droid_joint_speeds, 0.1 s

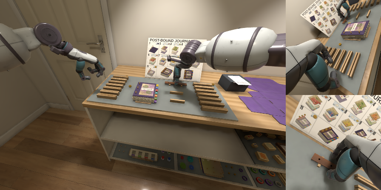R joints 142 30 -113 84 -109 56 -116, 942 -92 44, 0 0 -100, 100 0 0, 40, tips 22 27 153, 30 88 154, 6 89 154. L joints 139 74 -94 103 103 -60 -12, 742 388 121, -1 0 -100, -77 64 0, 16, tips 24 -33 133, 26 -84 135, 8 -55 93. Torso joints 270. Base. Camera 266 16 412, 78 15 -61, 18 -98 0

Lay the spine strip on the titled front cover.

[-0.04, 0.01, -0.01, 0.01, -0.05, -0.03, 0.03, 0.67, 0.000, 0.000, 0.000, 0.000, 0.000, 0.000, 0.000, 0.000, 0.000, 0.00, 0.00, 0.00, 0.01, 0.00, 0.00, 0.01, 0.86, 0.000, 0.000, 0.000, 0.000, 0.000, 0.000, 0.000, 0.000, 0.000, 0.000, 0.000, 0.000, 0.00]
